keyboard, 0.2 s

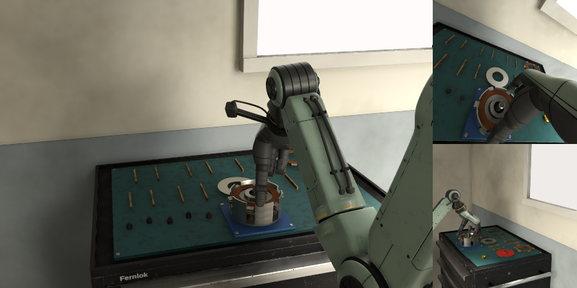R 92 408 776, -12 98 -14, 10 15 98, 84, tips 19 -14 147, 19 125 148, 8 53 87, -13 49 78. Base. Camera 476, 0 37 93, 100 0 0

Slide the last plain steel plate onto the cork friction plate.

> x1 index 0 -1 0 ring 0 0 1
